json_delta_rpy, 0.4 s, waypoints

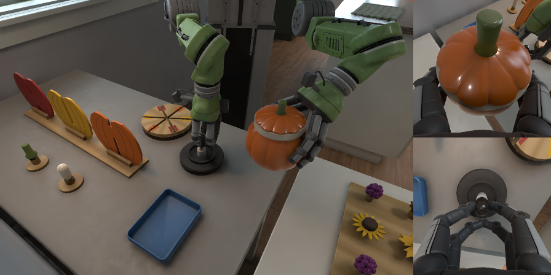R 428 -81 86, 0 0 -100, -98 19 0, 19, tips 19 -17 146, 18 17 146, -18 6 142, -18 -5 142. L 510 89 172, 29 -63 -72, -90 -43 0, 122, tips 19 70 147, 18 -68 147, -18 -66 147, -18 68 147. Base. Camera 923 -36 528, -75 -7 -66, -9 100 0

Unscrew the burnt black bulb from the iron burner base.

{"right": {"position": {"x": -15.7, "y": -3.4, "z": 1.0}, "rotation": {"roll": 0.5, "pitch": -0.1, "yaw": 51.6}, "grip": 0.03, "thumb": {"thumb_x": -0.3, "thumb_y": 19.0, "thumb_z": -8.1}, "index": {"index_x": 0.0, "index_y": -26.9, "index_z": -12.5}, "middle": {"middle_x": 0.0, "middle_y": -12.6, "middle_z": -6.8}, "ring": {"ring_x": 0.0, "ring_y": 12.6, "ring_z": -6.6}}, "left": {"position": {"x": -0.5, "y": 0.5, "z": 1.7}, "rotation": {"roll": -0.1, "pitch": -0.1, "yaw": 0.0}, "grip": 0.85, "thumb": {"thumb_x": -2.1, "thumb_y": -19.3, "thumb_z": 4.1}, "index": {"index_x": 2.0, "index_y": 47.4, "index_z": 1.7}, "middle": {"middle_x": 2.0, "middle_y": 37.0, "middle_z": 3.0}, "ring": {"ring_x": 2.0, "ring_y": -45.2, "ring_z": 2.0}}, "base": {"forward": 0.1, "left": 0.1, "turn_left": 0.0}}
